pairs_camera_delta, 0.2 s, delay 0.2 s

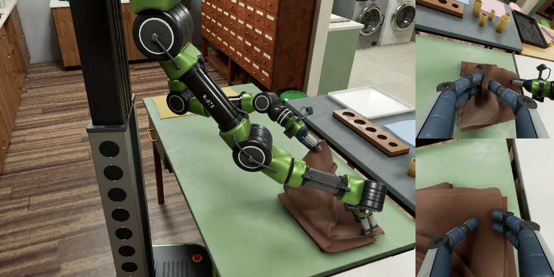R 502 276 1145, 36 71 60, 26 54 -80, 24, tips 0 -21 145, 12 20 147, -12 20 146. L 377 31 1221, 72 61 33, 21 26 -94, 4, tips 0 11 143, 12 -9 144, -12 -11 145. Base. Camera 1687, 0 -85 -52

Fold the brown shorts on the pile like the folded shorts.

R: position x=+0 y=+4 z=+3 rotation rx=+0.4 ry=-0.1 rz=+0.0 grip=+4 thumb thumb_x=+0 thumb_y=+0 thumb_z=+0 index index_x=+0 index_y=+0 index_z=+0 middle middle_x=+0 middle_y=+9 middle_z=+3 | L: position x=-41 y=-12 z=-26 rotation rx=+2.8 ry=+1.9 rz=-3.0 grip=-4 thumb thumb_x=+0 thumb_y=-16 thumb_z=-8 index index_x=+0 index_y=+11 index_z=-5 middle middle_x=+0 middle_y=+12 middle_z=-6 | base forward=+0 left=+0 turn_left=+0.0
